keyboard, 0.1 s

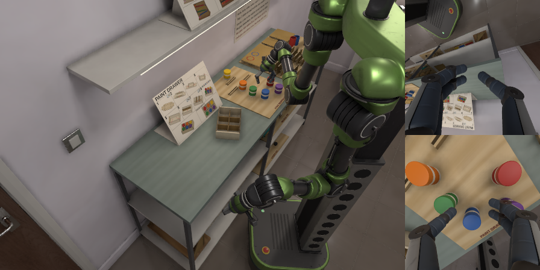R 362 1093 1458, -2 100 9, 96 0 28, 58, tips 0 -38 146, 12 37 147, -12 37 147. L 102 986 534, -12 92 36, -90 5 -43, 20, tips 0 19 145, 12 -18 147, -12 -18 147. Base. Camera 2062, -1 74 68, 100 2 0

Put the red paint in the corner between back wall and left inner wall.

R> d15 f2 w19 k1 e5 l1 x1
